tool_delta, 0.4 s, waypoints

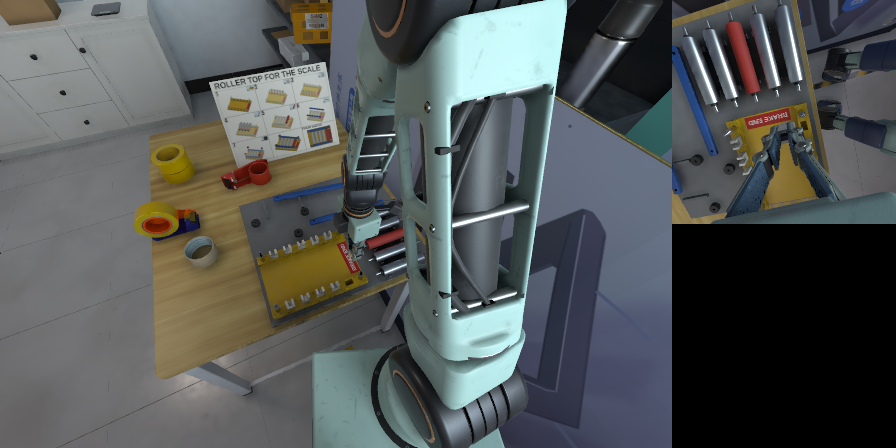R 47 618 372, 0 100 2, 40 2 -92, 13. Camera 734, 0 80 60, 100 0 0

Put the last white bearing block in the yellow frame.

R474539534498499502494
